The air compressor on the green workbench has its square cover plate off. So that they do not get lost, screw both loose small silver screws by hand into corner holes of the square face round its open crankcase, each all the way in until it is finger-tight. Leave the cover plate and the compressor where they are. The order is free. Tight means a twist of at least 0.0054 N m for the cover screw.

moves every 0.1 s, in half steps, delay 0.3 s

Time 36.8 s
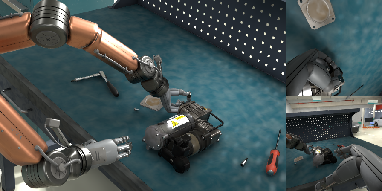C533 R495672473502551586598482508080t513490603i518589604m503590605r489590602e417601429 L556700564599512510514402489002t515473590i516455592m506463559r492465552e454629532

L503502501520502479500
L503500501520502479500
L503498501516502483500
L503498501508502490500
hold
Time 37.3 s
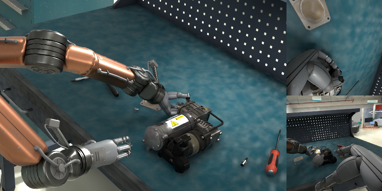C533 R495672472502551586598482508080t513490603i518589604m503590605r489590602e417601429 L556701563600497509500403474002t514474590i516456591m506463559r492465552e454640516

hold
hold
L501498502
L499498503
L498498504
L498498504
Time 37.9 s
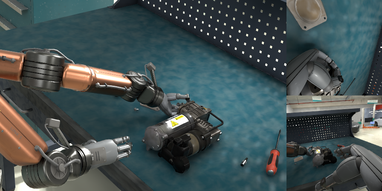C533 R495672472502551586598482508080t513490603i518589604m503590605r489590602e417601429 L556700563599491507493405469002t514473590i516455591m506463559r492465552e453650509

L498498504
hold
hold
L498498504
L496498505
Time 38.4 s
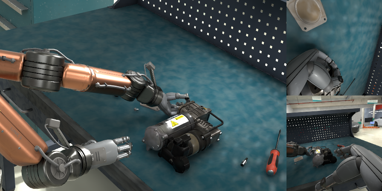C533 R495672472502551586598482508080t513490603i518589604m503590605r489590602e417601429 L556700564599491507493405469002t514473590i516455592m506463559r492465552e453649509

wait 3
Lt500499500i500501499
Lt500500499i500501500
Lt500502500i500498500
Lt500505500i499495500
Lt500507501i499489500m500500501r500500501
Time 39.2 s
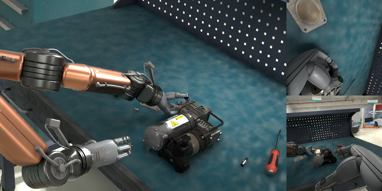C533 R495672472502551586598482508080t513490603i518589604m503590605r489590602e417601429 L556700564599491507493405469002t514474590i516455592m506463559r492465552e453649509

Lt500502500m500500502r500501502
Lr500501502
L500500500m500500502r500501502
L497500502t501499500
L493498507r500500501
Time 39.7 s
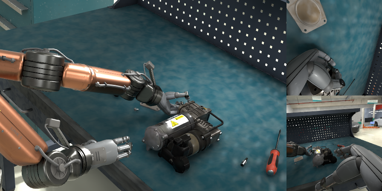C533 R495672473502551586598482508080t513490603i518589604m503590605r489590602e417601429 L556700565599491507493405469013t514479591i515445592m506463560r492466554e453649509

L488498512
L488498514
L487498513
L488498512
L493498507
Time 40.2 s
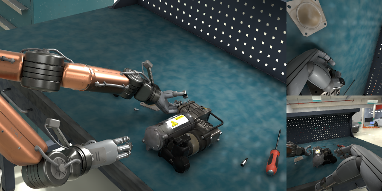C533 R495672472502551586598482508080t513490603i518589604m503590605r489590602e417601429 L554700566599491507493405469012t515478590i515444592m506463562r492466555e453649508

hold
L498498501
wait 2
Lt503498501i499497501m500500501
Lt521487502i499486507m499501513r500501506
Lt536472496i501458503m498476538r499493528
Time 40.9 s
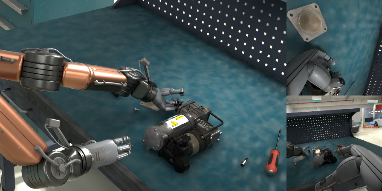C533 R495672472502551586598482508080t513490603i518589604m503590605r489590602e417601429 L552700568599491507493405469012t515478590i515444592m506463562r492466555e453649508

Lt536458484i506449494m498432537r496458544
Lt518453473i507459488m499415511r494421526
Lt496459473i507479488m500436488r495424499
Lt490476484i504488490
Lt494491494i501497498m500485490
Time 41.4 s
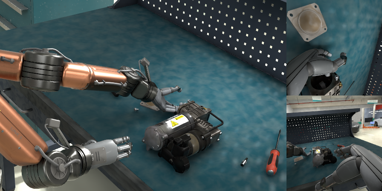C533 R495672472502551586598482508080t513490603i518589604m503590605r489590602e417601429 L552700568599491507493405469024t555445584i517396594m503421607r489445597e453649508

Lt498505504i496515512m499507503r500497498
R501500502 Lt495518510i493543521m499546504r501528508
Lt486530510i494565517m500572479r504563491
Lt476537501i497555506m502560461r505566465
Lt478530495i500533498m501529464r503540455
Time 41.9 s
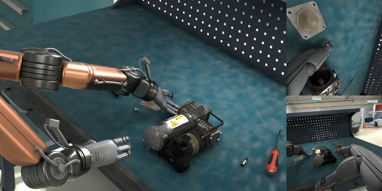C533 R495672472502551586598482508080t513490603i518589604m503590605r489590602e417601429 L552698568599490507492405470012t549418566i519393594m504392601r486397596e453649508

Li501515497m501506484
L500500500t492508498m500502494
Lt496503498m500500496
L500500500503500501500t498501499i500502499
L500500500505504501500t499501499
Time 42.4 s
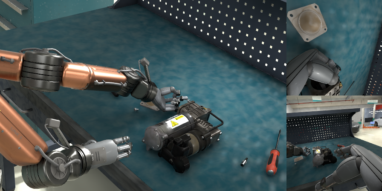C533 R495672472502551586598482508080t513490603i518589604m503590605r489590602e417601429 L552700568599491507493405469000t523460569i514457605m505463566r491466557e453649508

L500498500513508502500t498501499
L500498504520512502500t498501499i500501500
L501498502523516503500i500502500
L500498504525518503500i500501500
L500498504528520504500i500499500
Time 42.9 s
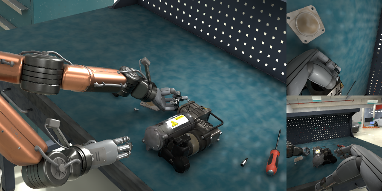C533 R495672472502551586598482508080t513490603i518589604m503590605r489590602e417601429 L552700568600492502493407463000t519462568i514460604m505463563r491466556e453651507

L502498503530520503500i500499500
L502498503530520503500
L501498502528520504500
L501498502528518504500
L502498503528518504500
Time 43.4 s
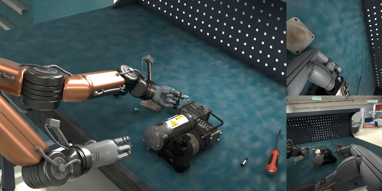C533 R495672472502551586598482508080t513490603i518589604m503590605r489590602e417601429 L552700569598497483487420442000t518463567i515461604m505463563r491466556e453660506

L502498503528520504500
L502498503528520504500
L502496503527518502500
L501496502524516502500
L501498502522514501500
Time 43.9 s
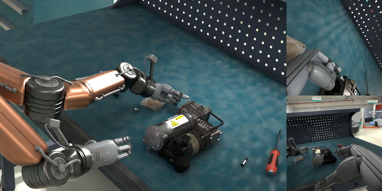C533 R495672472502551586598482508080t513490603i518589604m503590605r489590602e417601429 L553699569594508465478437425000t518463567i515462604m505463563r491466556e454668507

L501498502515510502500
L501498502508506502500
hold
hold
L499486494502500499500
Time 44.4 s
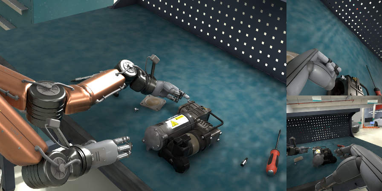C533 R495672472502551586598482508080t513490603i518589604m503590605r489590602e417601429 L553699569588517456469452418000t518463567i515462604m505463563r491466556e454674509

L500476488
L505486485
L508502486
L502506487
L493502488
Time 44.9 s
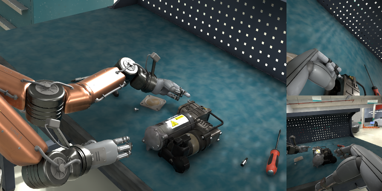C533 R495672472502551586598482508080t513490603i518589604m503590605r489590602e417601429 L553696567588517456468453418000t518463567i515462604m505463563r491466556e454673509

L488502488
L488506488
L490512492i499496501
L493512497
L498514501
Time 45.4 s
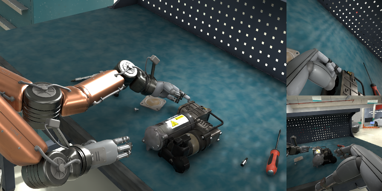C533 R495672472502551586598482508080t513490603i518589604m503590605r489590602e417601429 L553697564588518456468453418000t518463567i515463604m505463563r491466556e452673506

L502516503i499495502
L507512507
L511506510499500498500i499497501
L511500510
L510494508
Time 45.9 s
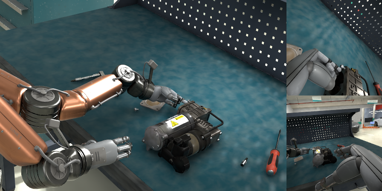C533 R495672472502551586598482508080t513490603i518589604m503590605r489590602e417601429 L552701563588518456468453418000t518463567i515461604m505463563r491466556e451676505

L508490509i500501500
L506486506
L502484499
L497484495
L493488493
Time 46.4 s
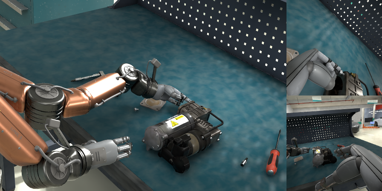C533 R495672472502551586598482508080t513490603i518589604m503590605r489590602e417601429 L554700566588517456468453418000t518463567i514459605m505463563r491466556e453675508

L491490489i500502499
L490498487
L488504488
L489514490i501504499
L489520490
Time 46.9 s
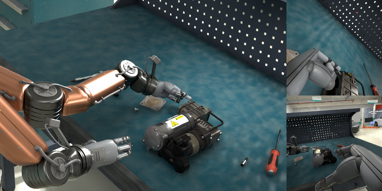C533 R495672472502551586598482508080t513490603i518589604m503590605r489590602e417601429 L553697565588517456468453418000t518463567i514457605m505463563r491466556e453673507

L491524494i500507498
R500500500 L496530498i500509497
L502532499
L512512500i500506498
L512500509i501506498
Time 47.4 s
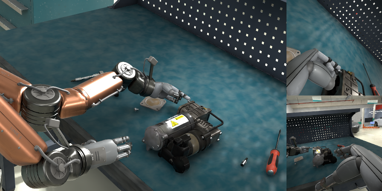C533 R495672472502551586598482508080t513490603i518589604m503590605r489590602e417601429 L552698565589516457468454417000t518463567i515455606m505463563r491466556e452675505

R498498501 L511494510
L509488506i500502499
L507482503
L503482498
L499484494
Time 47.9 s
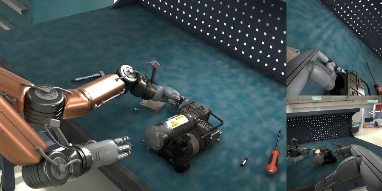C533 R495672473502551586598482508080t513490603i518589604m503590605r489590602e417601429 L554702566588517456468453418000t518463567i515462604m505463563r491466556e453676508

R500500500 L494488490
L490492487i500503499
L488500488i500501500
L488506491i500501500
L490508495i500499500
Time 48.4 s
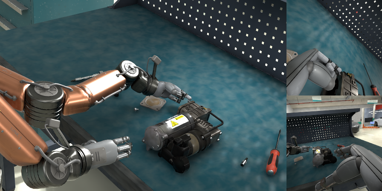C533 R495672472502551586598482508080t513490603i518589604m503590605r489590602e417601429 L554697565588517456468453418000t518463567i515463603m505463563r491466556e453673508

L493512497i500498501
L497514499
L502514503
L507512507i499496501
L509508511
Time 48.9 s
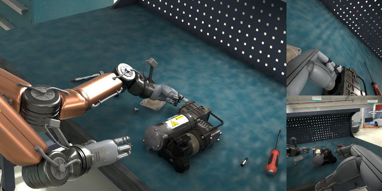C533 R495672472502551586598482508080t513490603i518589604m503590605r489590602e417601429 L552700563588517456468453418000t518463567i515463603m505463563r491466556e451675505

L511500510
L512492509i499497501
L509488506i499496501
L507486503i499496501
L502484499
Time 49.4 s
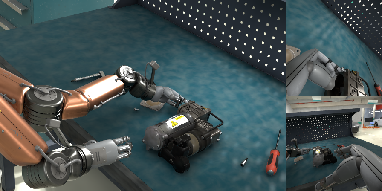C533 R495672473502551586598482508080t513490603i518589604m503590605r489590602e417601429 L554702565588517456468453418000t518463567i515461604m505463563r491466556e452676507

L498484497
L493488493
L489492490
L488498488
L488504488
